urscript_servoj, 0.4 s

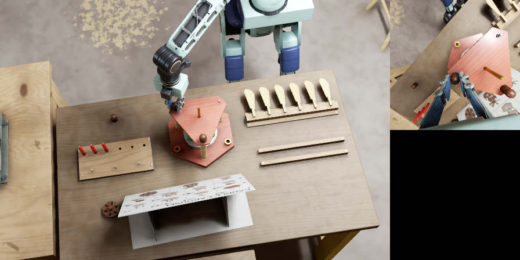R joints 37 38 -15 76 10 67 158, 439 -416 185, 1 0 -100, 50 86 0, 23. Torso joints 394. Base. Camera 1282 -407 1747, -43 3 -90, 15 99 -4
servoj([0.6374, 0.6711, -0.2541, 1.3208, 0.1742, 1.1656, 2.7622])
rq_move(212)
set_torso([0.394])
set_base([0.000, 0.000, 0.0000])

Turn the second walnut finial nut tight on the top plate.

servoj([0.6381, 0.6709, -0.2527, 1.3211, 0.1731, 1.1651, 2.7580])
rq_move(192)
set_base([0.000, 0.000, 0.0001])
